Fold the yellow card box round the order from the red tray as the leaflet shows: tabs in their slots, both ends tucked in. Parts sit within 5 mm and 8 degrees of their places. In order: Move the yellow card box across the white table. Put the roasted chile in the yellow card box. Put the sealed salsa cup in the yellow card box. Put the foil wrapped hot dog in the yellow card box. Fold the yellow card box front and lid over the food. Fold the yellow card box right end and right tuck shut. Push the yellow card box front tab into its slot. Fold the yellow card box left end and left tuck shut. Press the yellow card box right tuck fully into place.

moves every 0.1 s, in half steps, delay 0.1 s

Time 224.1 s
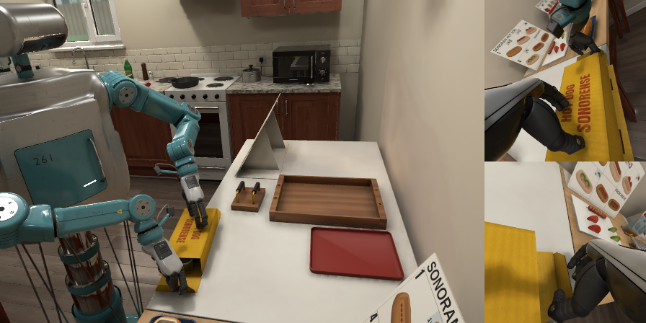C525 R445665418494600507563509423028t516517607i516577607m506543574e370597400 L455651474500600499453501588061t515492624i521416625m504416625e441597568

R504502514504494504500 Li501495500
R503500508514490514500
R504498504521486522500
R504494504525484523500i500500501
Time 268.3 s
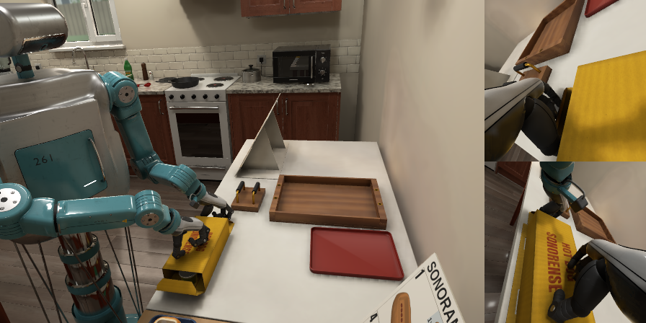C525 R456655440501600500575499567029t516517607i516577608m506543574e374592401 L469670491493600496415492448028t516483607i516423607m506457575e404629537

Ri499505502
L501494494497500506500
L503486494493502511500
L503478494488504518500
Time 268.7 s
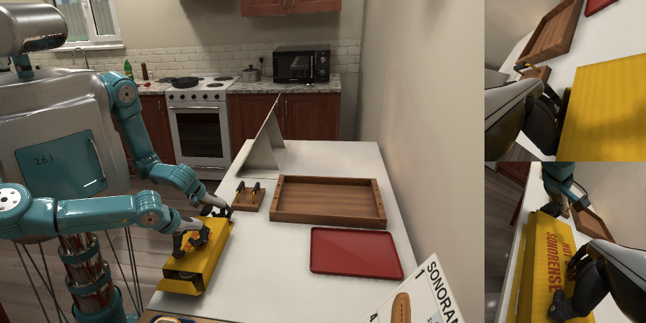C525 R456655440501600500575499566029t516517607i516577607m506543574e374592401 L468669490491599495416489447029t516483607i516421608m506457575e404630535

Ri499504503 L503474494484506522500i501504499
L503474494483508526500
L503472492481508530500i501505499
Rt501498500i499504502 L505470487480506535500i501506499e540498483
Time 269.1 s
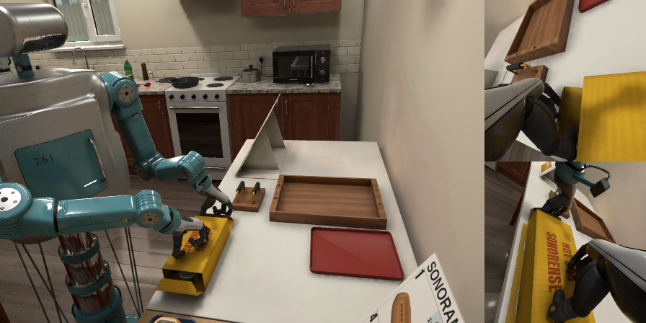C525 R456655440501600500575499566029t516516607i516577608m506543574e374592401 L468663490472595484418468453029t516483607i516420608m506457575e409630533

L504470481480506533500e548496484
L505470475485514526500i501506499e562486511
L505472473490524519500i501505499e575474537
L504484481495532511500e557472542
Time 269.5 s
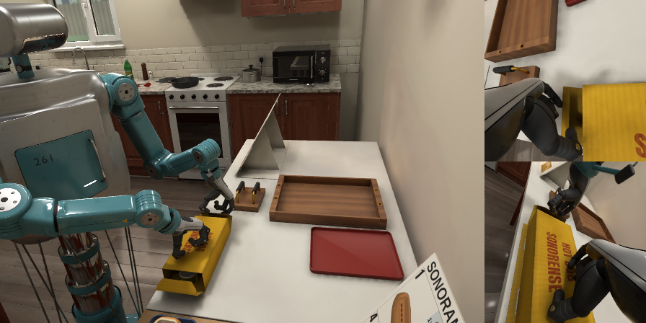C525 R456655440501600500575499567029t516517607i516577608m506543574e374592401 L468657486455587478423450461027t516483607i517426606m506457575e418628533

L504496496500536500500i500500501e530482533
L502500502501536494500i500499501
L500502504503532488500i500498501
L500506502503522477500i500497501
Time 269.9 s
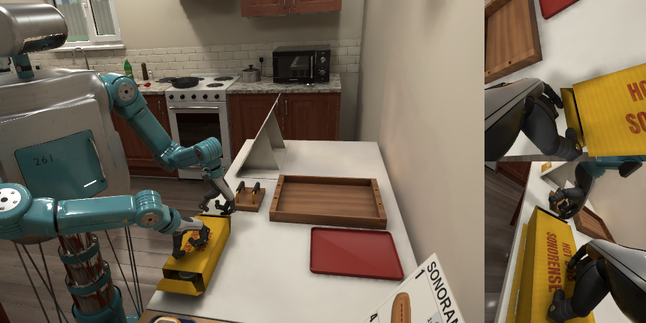C525 R456655440501600500575499567029t516517607i516577607m506543574e374592401 L468656486452587490415451482026t515483607i517427607m506457575e426624539

L500508502506512469500
L498510500506504465500i500498501
L498510498506502465500i499498500
L498508498505502473500
